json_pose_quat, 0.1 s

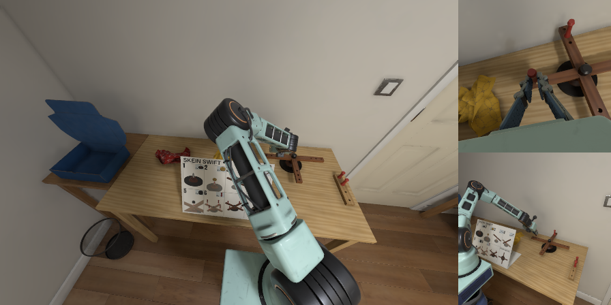R 659 -47 134, 63 1 -77, 2 -100 1, 14. Base. Camera 0 144 779, 68 8 -73, 11 -99 0
{"arm": {"position": [0.659, -0.047, 0.134], "rotation": [0.000, 0.942, 0.009, 0.336], "gripper": 0.014}, "base": [0.000, 0.000, 0.000]}

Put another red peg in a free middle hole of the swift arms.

{"arm": {"position": [0.658, -0.047, 0.129], "gripper": 0.000}}
